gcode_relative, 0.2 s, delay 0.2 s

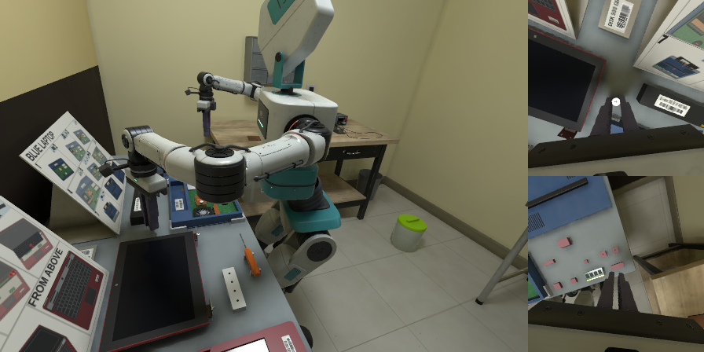R 350 -408 118, 0 1 -100, -28 -96 0, 10. L 485 211 36, 0 0 -100, 66 -75 0, 18. Base. Camera 293 837 512, -18 -88 -45, -98 16 9

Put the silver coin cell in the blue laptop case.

T1 G91 G1 X0.0 Y0.0 Z0.0 A0.0 B0.0 C0.0 S9.8
T2 G91 G1 X-36.2 Y-23.5 Z10.1 A0.0 B0.0 C0.0 S10.1
